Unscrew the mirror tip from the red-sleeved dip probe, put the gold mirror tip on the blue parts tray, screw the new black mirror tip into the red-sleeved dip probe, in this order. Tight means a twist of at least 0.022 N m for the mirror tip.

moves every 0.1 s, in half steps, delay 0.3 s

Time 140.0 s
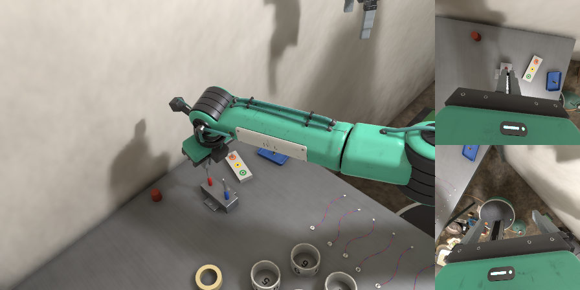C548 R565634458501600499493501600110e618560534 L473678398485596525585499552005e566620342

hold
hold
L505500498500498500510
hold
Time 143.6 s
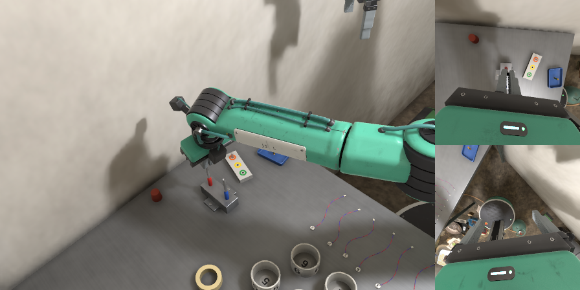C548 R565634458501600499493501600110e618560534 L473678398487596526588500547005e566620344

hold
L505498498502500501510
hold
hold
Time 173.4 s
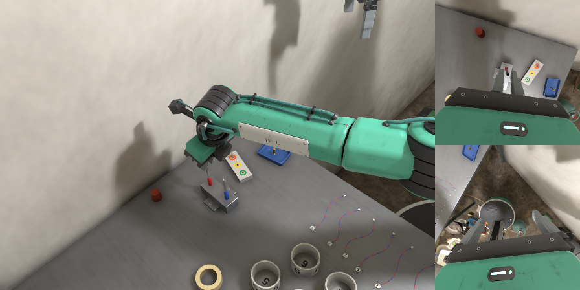C548 R566634458501600499493501600110e618560534 L473679398475596515553500585015e566614341

L503498497500404500500
L505500498500420500500
L505500498500442500500
L506500496500464500500
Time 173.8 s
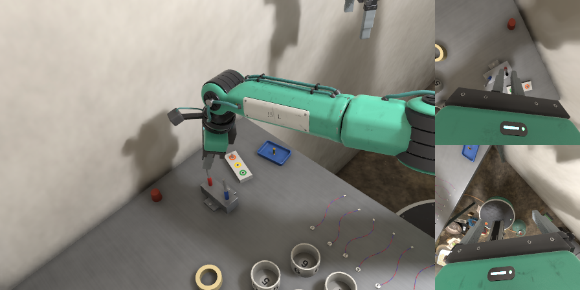C548 R566634458501600499493501600110e618560534 L473679398471596497487500599015e567611349

L504496495500482500484
hold
hold
hold
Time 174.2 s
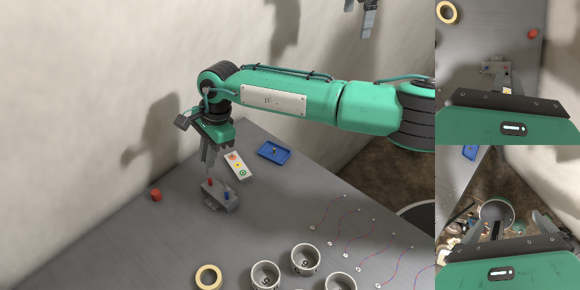C548 R565634458501600499493501600110e618560534 L473679398476596483443500582015e569617364

L504498500499514502500
L504498500499540502500e493480451
L504498500502570501500
L504498500500596500500e493480425
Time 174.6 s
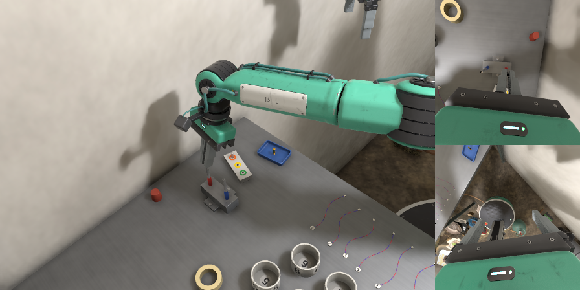C548 R566634458501600499493501600110e618560534 L473678398477596483442500581005e569617364

L504498500500610500500
L504498500500610500500
L504498500499606502500
L504498500498602504500e497530497
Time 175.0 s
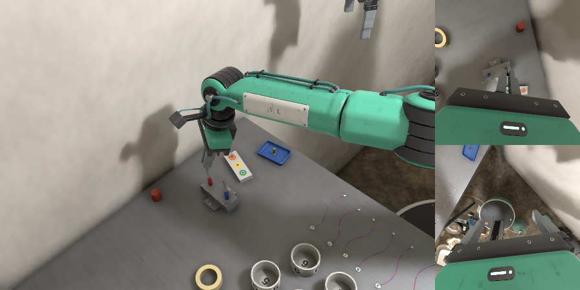C548 R565634458501600499493501600110e618560534 L473679398471596500499500600005e566611345

L504498500499596502500
L504498500497580501500
L504500500499558502500
L505500498501530503500
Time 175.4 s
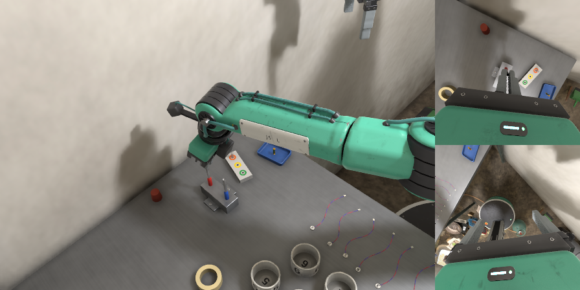C548 R565634458501600499493501600110e618560534 L473679398480596521571499570005e566618342

hold
hold
hold
L505500498498500499510
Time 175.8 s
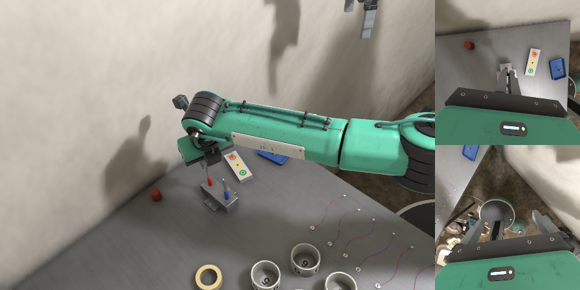C548 R566634458501600499493501600110e618560534 L473679398488596527592500540005e566620347

hold
hold
hold
L504496495502494501500
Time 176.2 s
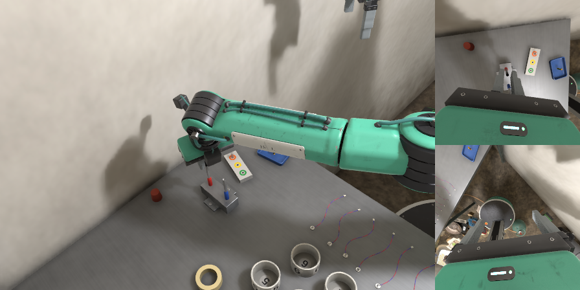C548 R565634458501600499493501600110e618560534 L473679398489596527592500540015e566621348

L503496497502468501500
L503496497500440500500e500480470
L505494498500420500500
L504494500500408500500
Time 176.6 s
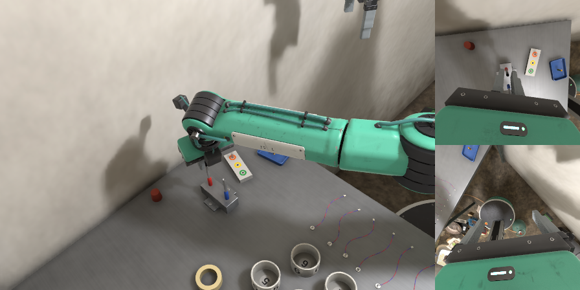C548 R565634458501600499493501600110e618560534 L473679398486596526587500550015e566620344

L504498500502402501500e500474520
L504498500503398499500
L504496500503396499500
L503496499501398498500
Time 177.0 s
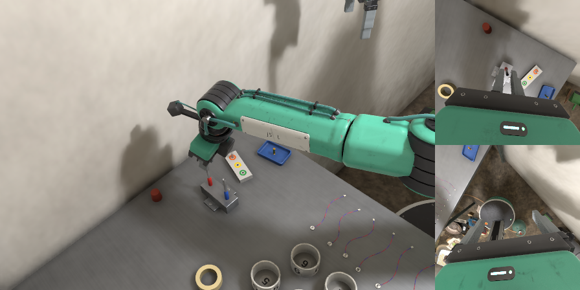C548 R566634458501600499493501600110e618560534 L473679398473596510536500593015e566613342

L503500497500412500500
L503500497500430500500
L504498495500454500500
L506500496500474500485
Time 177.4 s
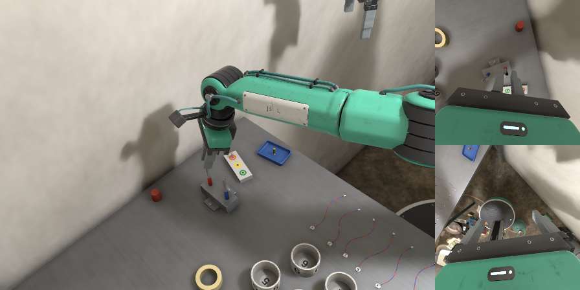C548 R566634458501600499493501600110e618560534 L473679398473596491470500595015e567612351

L506498496500488500500
hold
hold
L504498500500506500500
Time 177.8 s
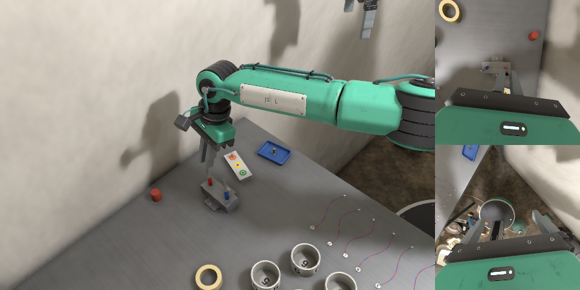C548 R566634458501600499493501600110e618560534 L473679398477596483441500581006e569617364

L504498500502528501500e493482471
L504498500501556503500
L504498500501584503500
L504496502500604500500
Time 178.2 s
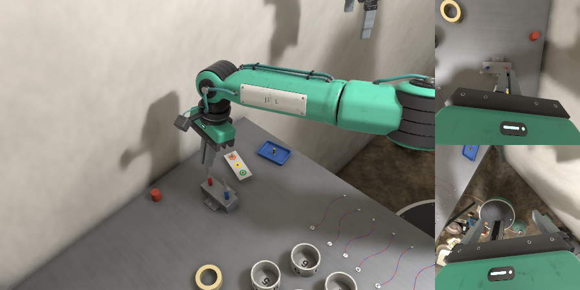C548 R566634458501600499493501600110e618560534 L473679398475596485448501586005e568615361

L506496502498610499500e497508445
L504496500499608502500
L504496500499606502500
L504496500497602501500
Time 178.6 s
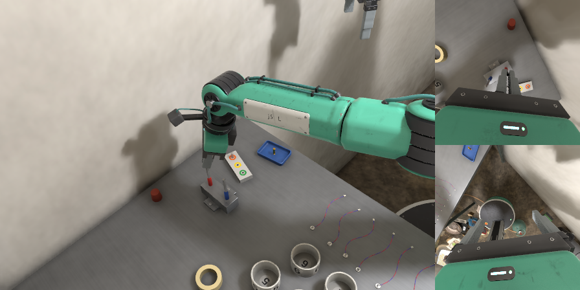C548 R565634458501600499493501600110e618560534 L473679398472596506520500598005e566612343

L504496500499588502500e500530537
L504498500499570502500
L504498500499544502500
L505498498501518503500
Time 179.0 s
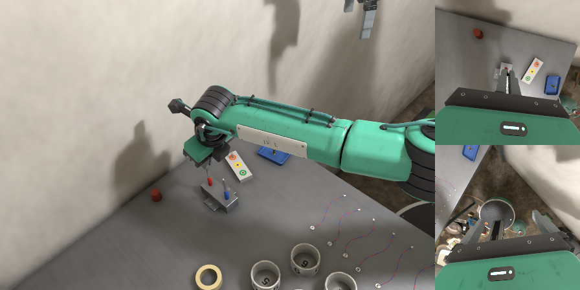C548 R565634458501600499493501600110e618560534 L473679398482596522577499563005e566617341

hold
L505498498500500500500
L505498498
hold
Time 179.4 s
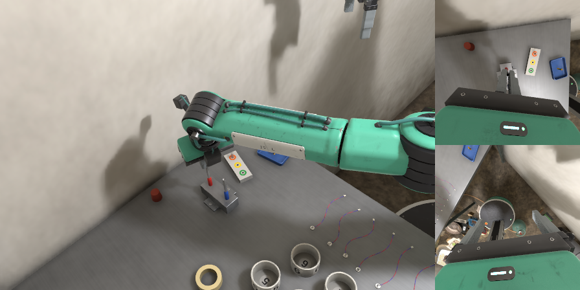C548 R566634458501600499493501600110e618560534 L473679398488595527592500540005e566620346

L505498498500500500510
hold
hold
L505498498500482500500
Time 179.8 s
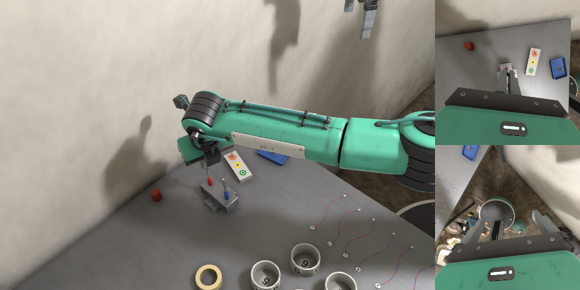C548 R566634458501600499493501600110e618560534 L473679398489596527592500540011e566620348

L503496497500454500500
L504494495502430501500e500474463
L505494498502412501500
L504496500500402500500
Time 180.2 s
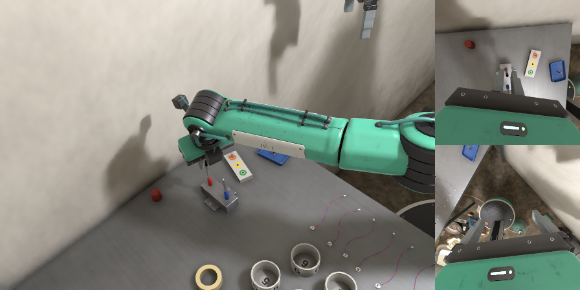C548 R565634458501600499493501600110e618560534 L473679398485596524584500555015e566619344

L504498502501398498500
L503498499503398499500e502486551
L503500497503398499500
L503498497500404500500
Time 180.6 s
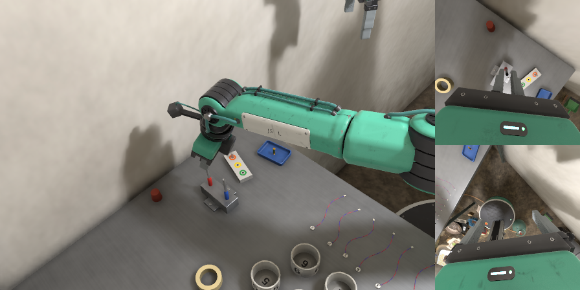C548 R566634458501600499493501600110e618560534 L473679398472596507526500596015e566613343

L505498498500420500500
L505498498500442500500
L504500495500464500500
L504498495500482500485
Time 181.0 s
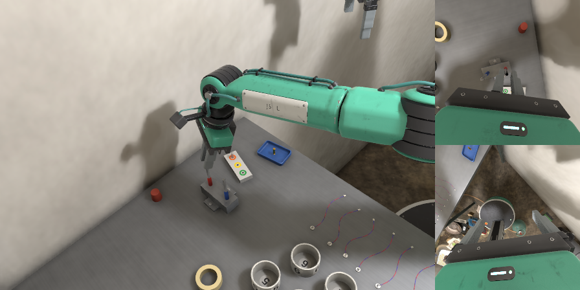C548 R565634458501600499493501600110e618560534 L473679398474596487457500590015e568614357

hold
hold
hold
L504498500500514500500
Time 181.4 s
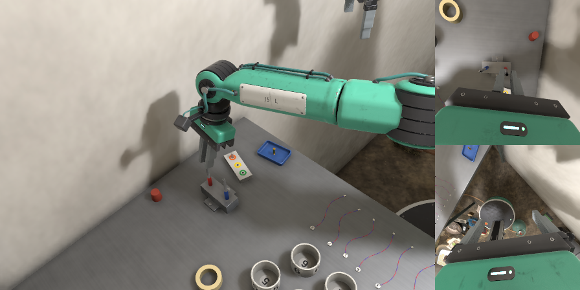C548 R566634458501600499493501600110e618560534 L473679398477596483442500581006e569617364

L504498500499540502500
L504496500501570503500e487468427
L504496500502598501500
L504496502500610500500
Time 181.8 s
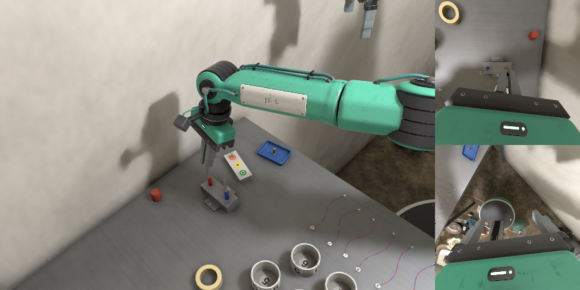C548 R566634458501600499493501600110e618560534 L473679398476596484448501586006e569616363

L502496501500610500500e496518453
L504496502499606502500
L504496500499604502500
L504496500499596502500
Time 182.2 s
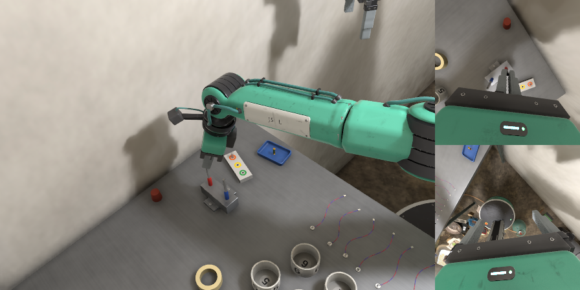C548 R565634458501600499493501600110e618560534 L473679398473596509530500595006e566613342

L504498500499580502500
L504498500499558502500
L505498498499530502500
L505498498499510502500
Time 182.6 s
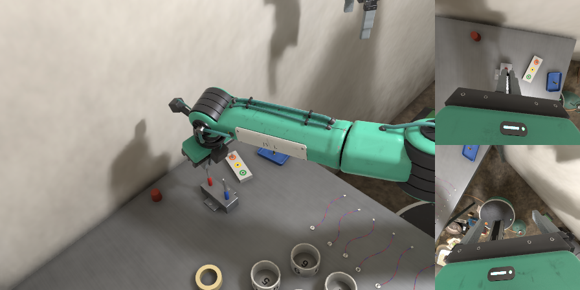C548 R565634458501600499493501600110e618560534 L473679398485596525585499552006e566619344

hold
hold
L505498498500500500519
hold
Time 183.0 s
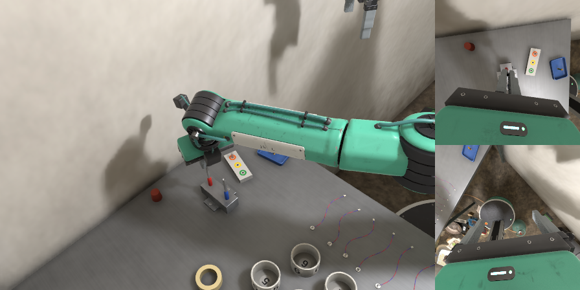C548 R566634458501600499493501600110e618559534 L473679398488596527592500540005e566621347

hold
hold
L506494496
L506472496
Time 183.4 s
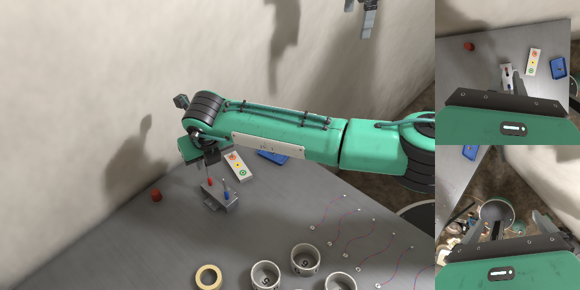C548 R565634458501600499493501600110e618559534 L473679398488596527592500540024e566621347

L508450497500500500528
L520432493e499456478
L533428490500500500533
L541442485
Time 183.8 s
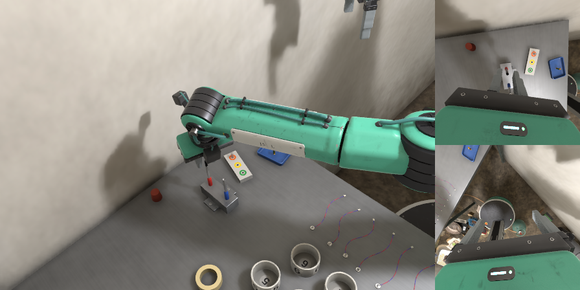C548 R565634458501600499493501600110e618559534 L473673398488596527592500540037e566618346

L542462488
L525482491
hold
hold
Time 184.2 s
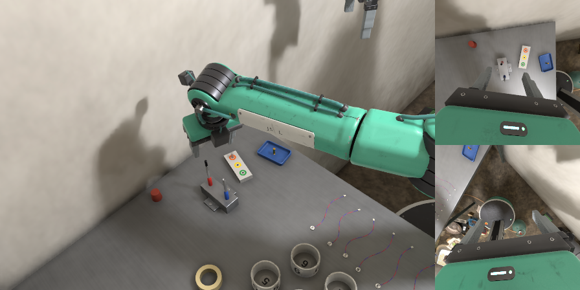C548 R566634458501600499493501600110e618560534 L480662396488596526592500540070e567609335

L504498500
hold
hold
hold
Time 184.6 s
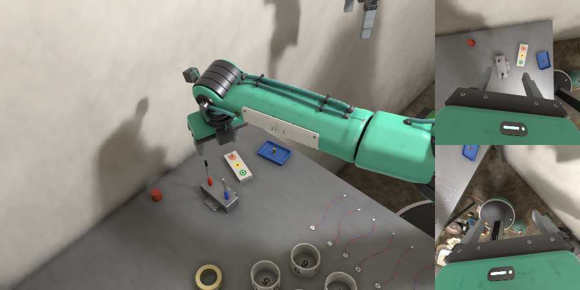C548 R565634458501600499493501600110e618560534 L481661396488596526592500540070e567607331

hold
L501498498
hold
hold
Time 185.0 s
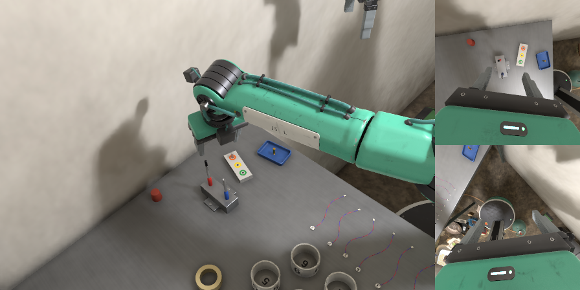C548 R565634458501600499493501600110e618560534 L482661396488596526592500540070e567607331

L503500497
hold
hold
hold
hold
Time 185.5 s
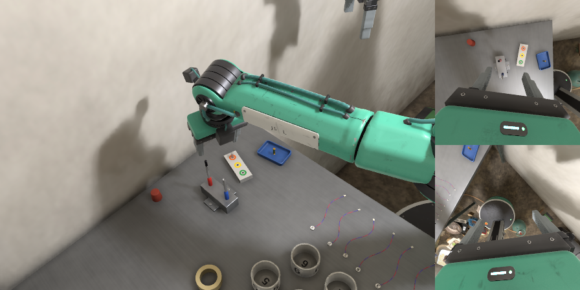C548 R566634458501600499493501600110e618560534 L481661396489596526592500540070e567608331

hold
hold
hold
hold
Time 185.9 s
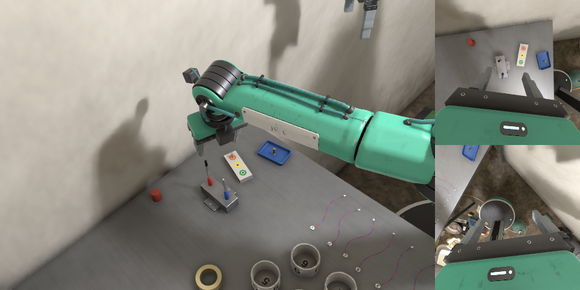C548 R565634458501600499493501600110e618560534 L481661396489596526592500540070e567608331

hold
hold
hold
hold
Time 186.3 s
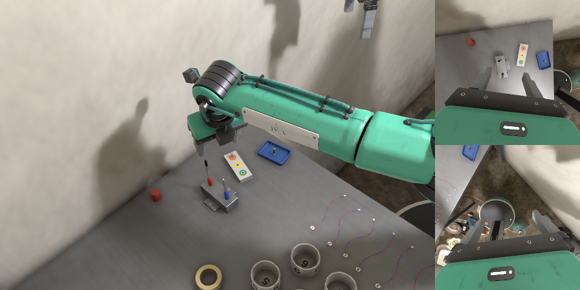C548 R565634458501600499493501600110e618560534 L481661396489596526592500540070e567608331

done
